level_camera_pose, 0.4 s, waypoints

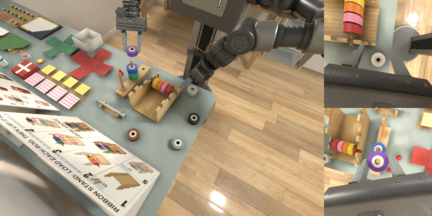R -111 448 576, -5 89 -45, -100 0 10, 48. L 139 528 491, -35 90 26, 61 1 79, 66. Camera 1437, 3 84 53, 100 -3 0
R472612394495589455400500510048 L535632373465590526561501579066

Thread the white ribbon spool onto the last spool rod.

R472612394496589455400500509038 L542638371467589531568500573066
